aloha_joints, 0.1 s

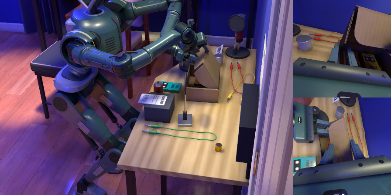R joints 96 30 -80 85 -77 61 -52, 557 -1 986, 26 63 -73, 89 15 44, 46. L joints 104 23 -119 119 -163 90 117, 544 85 905, 96 9 -26, 9 -100 0, 19. Torso joints 257. Base. Camera 924 -1704 1848, -30 79 -54, 94 33 -4
[1.811, 0.410, -2.074, 2.079, -2.850, 1.571, 2.042, 0.18, 1.679, 0.517, -1.393, 1.489, -1.339, 1.071, -0.913, 0.41, 0.257, 0.000, 0.000, 0.000]

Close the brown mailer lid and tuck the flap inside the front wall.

[1.845, 0.434, -2.064, 2.195, -2.823, 1.621, 2.028, 0.18, 1.680, 0.518, -1.393, 1.490, -1.341, 1.070, -0.912, 0.41, 0.256, 0.000, 0.000, 0.000]
